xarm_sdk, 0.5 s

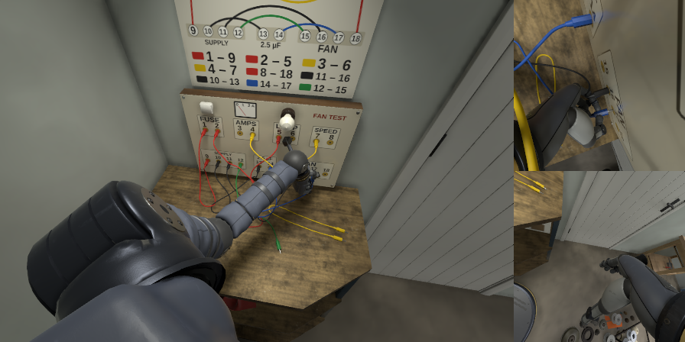R 360 -193 160, -14 -6 -99, 98 10 -14, 96, tips 15 -12 123, 21 106 124, 4 106 125, -13 107 122, -28 104 102. L 640 355 92, 85 -28 -45, 33 -39 86, 0, tips 17 -36 106, 19 -57 108, 7 -45 62, -10 -43 56, -22 -42 51. Base. Head 49 46. Camera 102 61 728, 46 53 -72, 76 -65 0
right.set_servo_cartesian([360.3, -192.7, 160.0, -171.8, 2.5, 96.2])
right.set_gripper_position(850)
right.move_thumb(15.0, -12.1, 123.1)
right.move_index(21.1, 105.7, 124.2)
right.move_middle(4.0, 106.3, 125.3)
right.move_ring(-12.5, 106.7, 121.6)
right.move_little(-28.1, 104.4, 102.2)
left.set_servo_cartesian([640.5, 355.2, 92.2, 117.8, -13.8, 64.8])
left.set_gripper_position(4)
left.move_thumb(16.6, -35.8, 106.0)
left.move_index(19.3, -57.4, 108.0)
left.move_middle(6.7, -45.2, 62.3)
left.move_ring(-10.4, -43.3, 55.7)
left.move_little(-22.2, -42.2, 50.8)
base.move(0.0, 0.0, 0.0)
head.move(49.3, 45.8)

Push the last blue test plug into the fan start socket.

right.set_servo_cartesian([360.5, -192.7, 159.9, -171.8, 2.5, 96.2])
right.move_thumb(14.9, -12.0, 123.1)
right.move_ring(-12.6, 106.7, 121.6)
left.set_servo_cartesian([647.2, 359.9, 95.5, 117.5, -14.9, 65.9])
left.set_gripper_position(1)
left.move_thumb(18.7, -49.5, 98.7)
left.move_index(21.5, -44.3, 100.4)
left.move_middle(6.7, -44.4, 62.8)
left.move_ring(-10.6, -43.5, 55.4)
left.move_little(-21.7, -42.3, 50.9)
head.move(49.1, 45.7)
